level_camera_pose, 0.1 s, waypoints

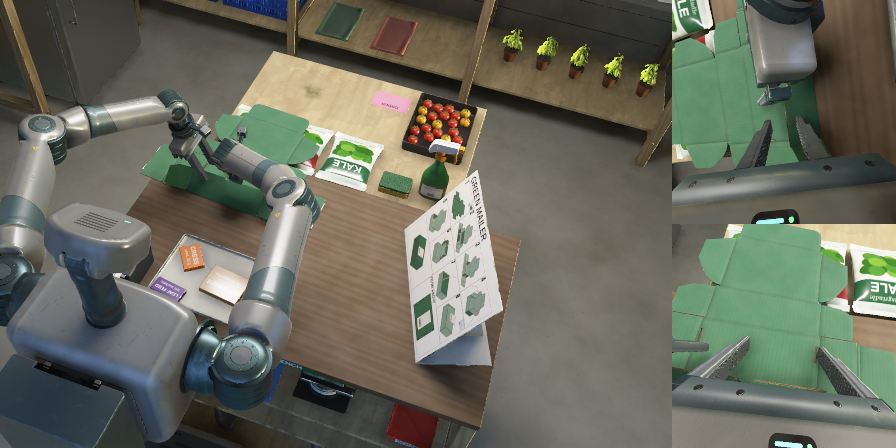R -144 1511 1363, 17 87 47, 94 0 -34, 125. L -272 1473 1364, 28 96 6, -36 17 -92, 44. Base. Camera 1529, 5 78 62, 100 -7 0
R464878591517587547594500466125 L432868591528596506464517408044 B500500500

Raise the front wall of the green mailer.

R464884590515588545595500468126 L429860585529595510464520409044
